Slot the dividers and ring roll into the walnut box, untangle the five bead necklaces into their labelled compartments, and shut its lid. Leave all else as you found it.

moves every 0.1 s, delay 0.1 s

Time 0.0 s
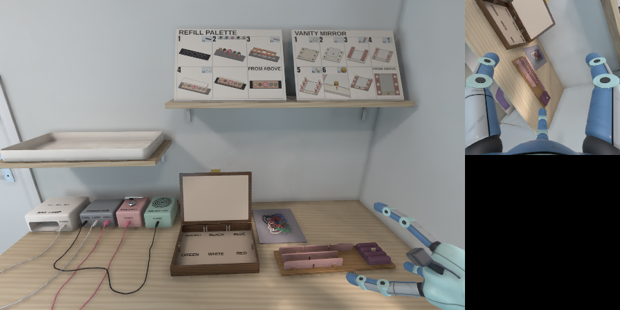C520 R568578333471536589582462542142t500418647i571541647m429541647e525520228 E491520

hold
B503500500
B512499500
B523497500
B535495499
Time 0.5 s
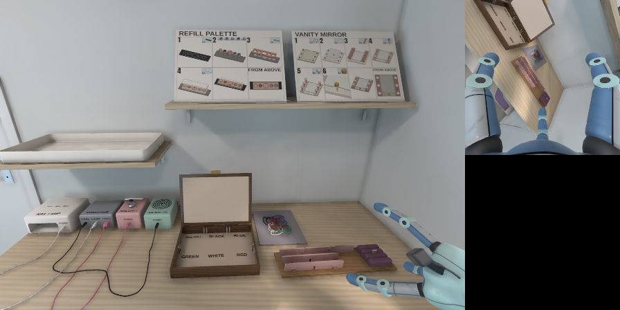C520 R568578333471536589582462542142t500418647i571541647m429541647e525520228 E491520

B545494499
B553494499
B559494499
B562493499
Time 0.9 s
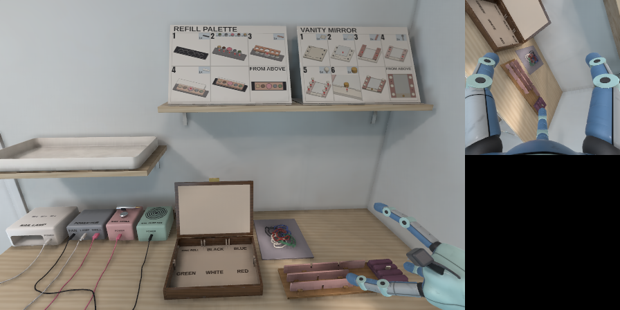C520 R568578333471536589582462542142t500418647i571541647m429541647e525520225 E491520

B564492499
B563492499
B561493499
B557493499
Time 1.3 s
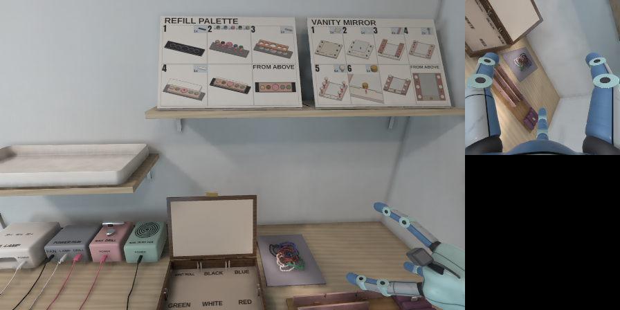C520 R568578333471536589582462542142t500418647i571541647m429541647e525520224 E491520

B550494499
B541495499
B531496499
B520498500
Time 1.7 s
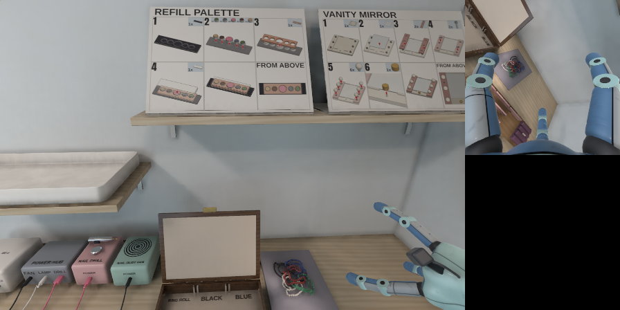C520 R568579333471536589582462542142t500418647i571541647m429541647e525520225 E491520

B509499500
hold
hold
hold
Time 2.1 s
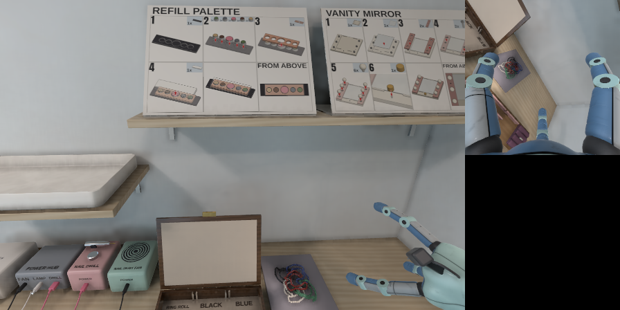C520 R568578333471536589582462542142t500418647i571541647m429541647e525520228 E491520

hold
hold
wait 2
E500503
E500507
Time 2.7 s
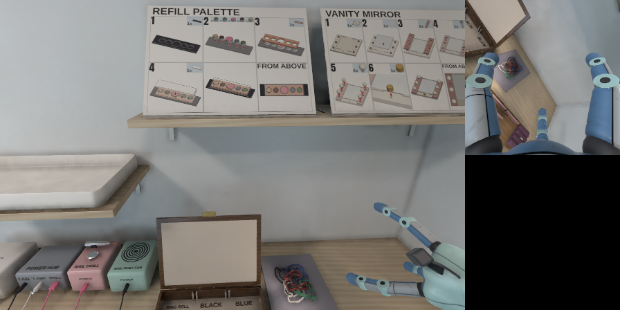C520 R568578333471536589582462542142t500418647i571541647m429541647e525520228 E491520

E500507
hold
hold
hold
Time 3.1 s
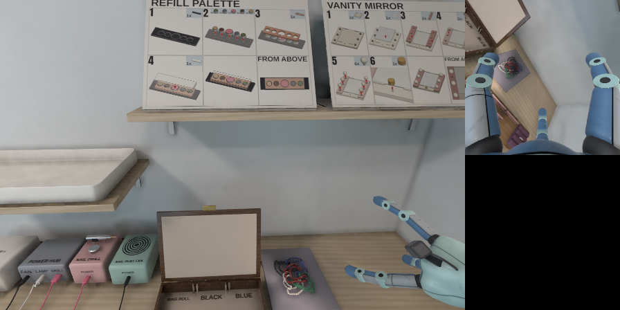C522 R568578333471536589582462542142t500418647i571541647m429541647e525520228 E491522

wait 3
Rt500501500i499500500m501500500
R500502500498499497500t500512500i490494500m510494500
R501504501496497493500
R502506502495496490500t500510499i491495499m509495499
R502509502493496487500t500507499i491495499m509495499
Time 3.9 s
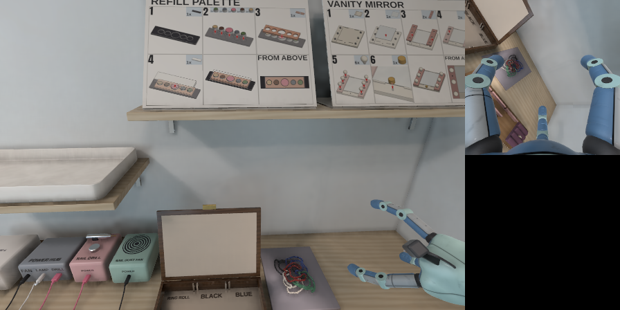C522 R569579333471540587579459545128t500428647i562536647m438536647e526519228 E491522

R501509502492495485500t500506500i490495500m510495500
R501509502491494485500t500505500i490494500m510494500
R502510503491495485500t500506500i489494500m511494500
R502510503491495484500t500507500i490494500m510494500
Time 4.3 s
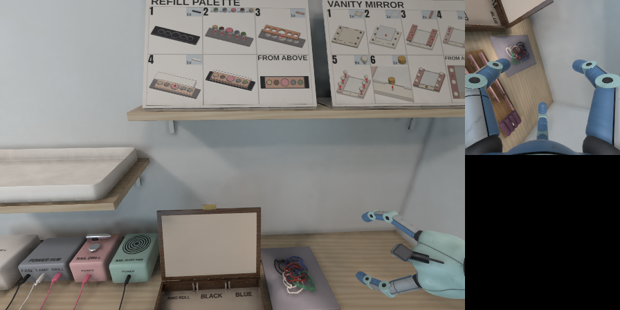C522 R569583334475555579566450556106t500436647i552530647m448530647e528519227 E491522

R502510502491494484500t500508500i490494500m510494500
R501510502492494485500t500509500i490494500m510494500
R501510503492495485500t500509500i490494500m510494500
R501510503491495485500t500509500i490494500m510494500
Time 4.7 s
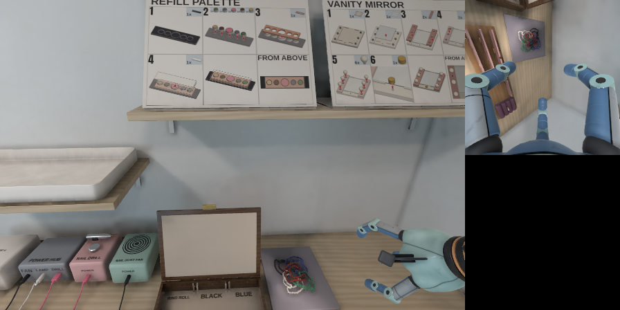C522 R570588335483570569548444568081t500445646i539523647m461523647e531518226 E491522

R501510502491494484500t500511500i490494500m510494500
R501510502491494484500t500512500i490494500m510494500
R501510503491495485500t500512500i490494500m511494500
R501511503491495485500t500512500i491495500m509495500
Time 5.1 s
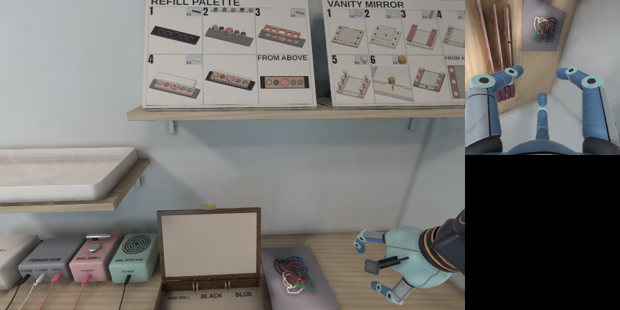C522 R571593336496581558528445579054t500459647i528516647m472516647e536518225 E491522

R501511502491494484500t500512500i495497500m505497500
R500510502492494484500t500512500i497498500m503498500
R500511503492494485500t500503499i494497498m506496498
R501513503491493485500t500510495i484491492m516491492
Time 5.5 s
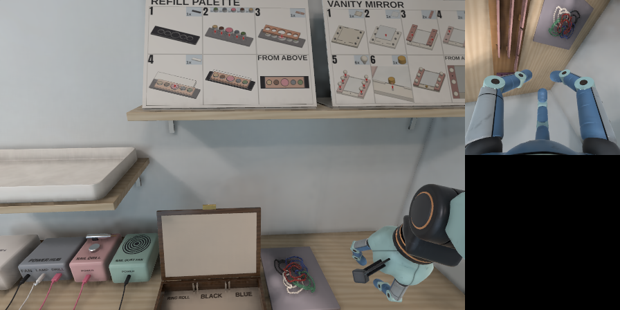C522 R572598336512587548509451587032t500474647i520511647m480511647e541517228 E491522

R502514503491492486500t500503499i496498498m504498498
R502516503491491487500t500510498i492495496m508495496
R503518503491489489500t500498503i509505504m491505504
R503520503490487490500
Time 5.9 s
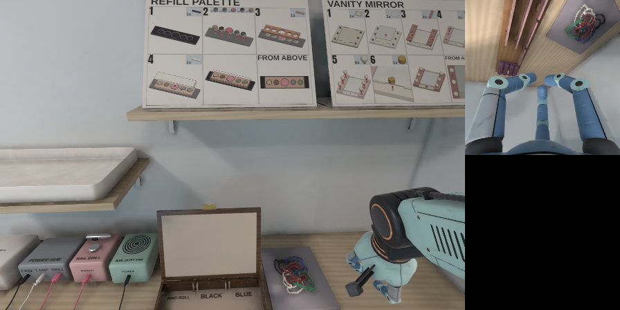C522 R573604337525589538489464593013t500481644i511506643m490506643e545517234 E491522

R503522503490486493500
R504523504491485495500
R505524504491485498500
R504524503491485500500
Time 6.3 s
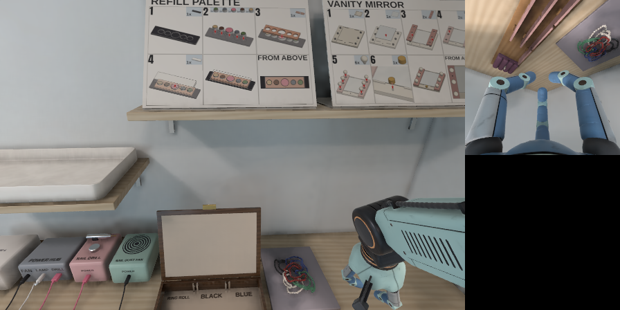C522 R575614339528591531465480592026t500479647i518510646m482510646e546517244 E491522

R504524503491484501500
R505524504491484503500
R505524504492484504500
R505524504492484504500
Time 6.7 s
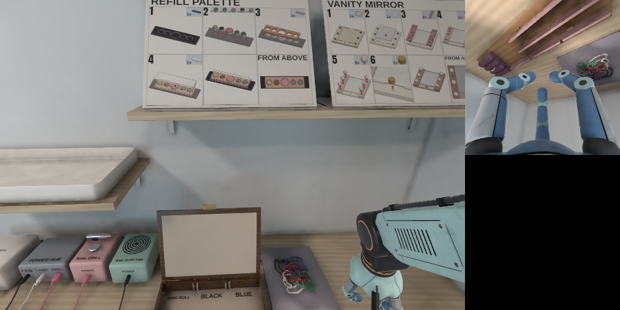C522 R577624340520595523444491583027t500478647i518511646m482510646e548520254 E491522

R504523503492484504500
R504523503491484504500
R504522503491484504500
R504520503492485504500
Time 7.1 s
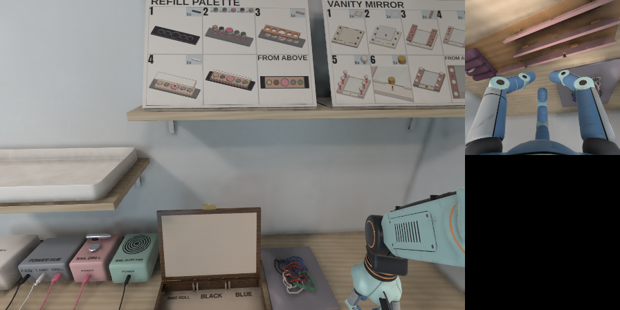C522 R578635342509599514426497567027t500478647i518511646m482510646e552523265 E491522

R502517502493486503500
R501514501493487503500
R501510501495490502500
R501507500496493502500
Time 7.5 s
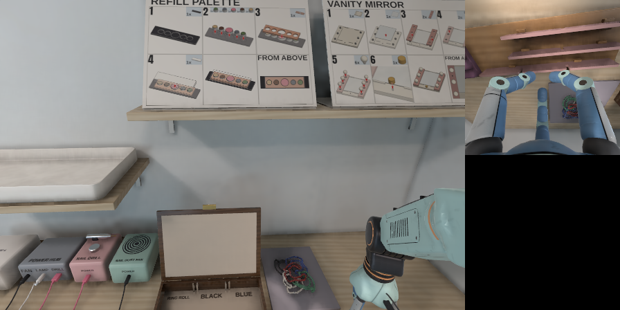C522 R579643342502600504413500550027t500478647i518511646m482510646e555528275 E491522

R500504500498496501500
R500502500499498500500
hold
R500500500
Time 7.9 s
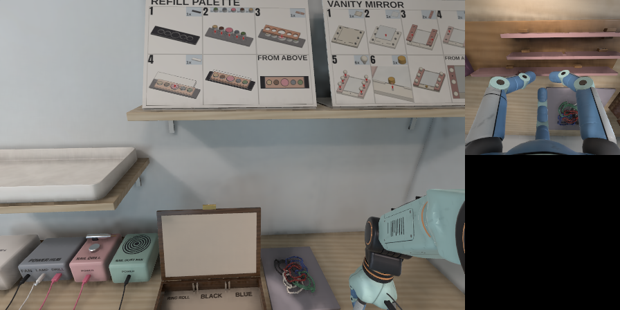C522 R579645342500600500410500543027t500478647i518511646m482510646e556530277 E491522

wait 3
E501509
E501530
E502555
E503569
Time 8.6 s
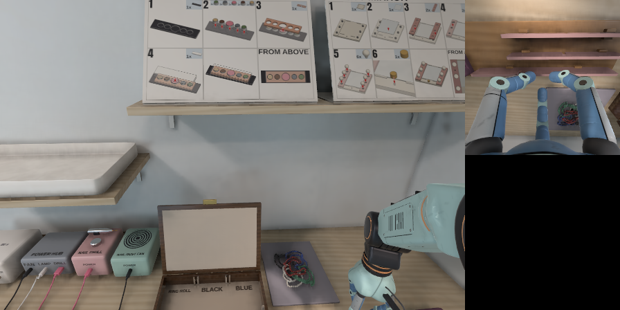C524 R579644342500600500410500544027t500478647i518511646m482510646e556529278 E491524

E503560
hold
hold
hold
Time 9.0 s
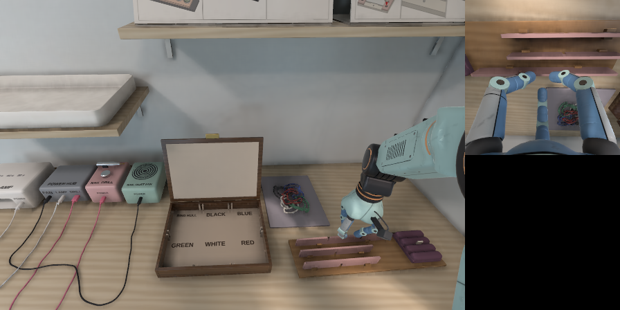C538 R580638343500600500410500544027t500478647i518511646m482510646e557523279 E492538

hold
hold
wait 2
R499508499
R498516498
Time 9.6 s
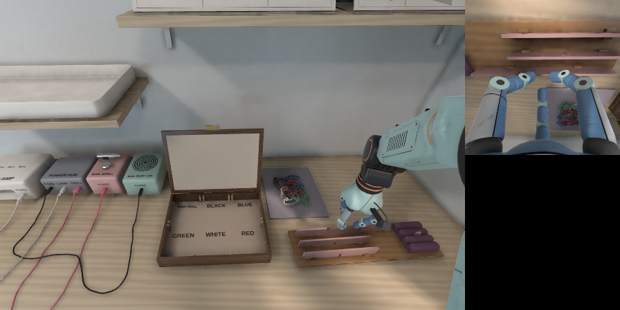C539 R581638343500600500410500545027t500478647i518511646m482510646e557523279 E492539

R499517498
R499514499
R500510500
R500507500
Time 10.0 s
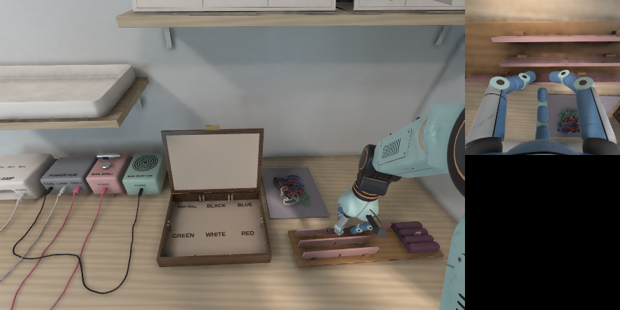C539 R580645343500600500410500545027t500478647i518511646m482510646e558525282 E492540

R500504500
hold
hold
Rt500505500i497498501m503498501
hold
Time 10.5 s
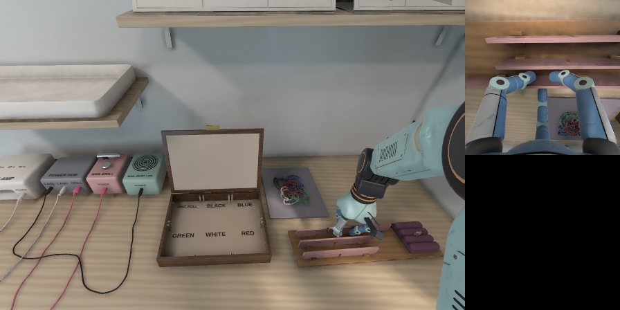C539 R580647343500600500410500545027t500478647i518511646m482510646e558526283 E492539

Rt500505500i496498500m504498500
Rt500505500i495497500m505497500
Rt500505500i495497500m505497500
Rt500505500i495497500m505497500
